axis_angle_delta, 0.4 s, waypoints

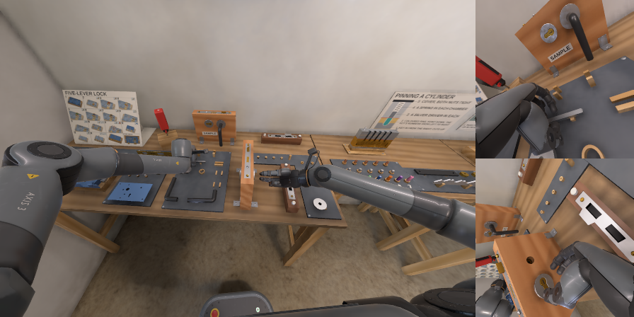R 519 -141 119, 12 99 2, 46 -4 -89, 38, tips 17 19 124, 26 74 124, 6 74 124, -13 40 66. L 717 177 15, 4 0 -100, -98 -18 -3, 7, tips 17 -30 108, 25 -63 109, 6 -44 75, -13 -41 66. Base. Camera 131 -6 612, 70 -5 -71, -7 -100 0

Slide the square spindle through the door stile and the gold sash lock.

right position: 0.0 0.0 0.0; gripper: 3.9; thumb: 0.0 0.0 0.0; index: 0.0 0.0 0.0; middle: 0.0 0.0 0.0; ring: 0.0 0.0 0.0
left position: 0.0 0.0 -0.5; gripper: 0.7; thumb: 0.0 0.0 0.0; index: 0.0 0.0 0.0; middle: 0.0 0.0 0.0; ring: 0.0 0.0 0.0
base: 0.0 0.0 0.0
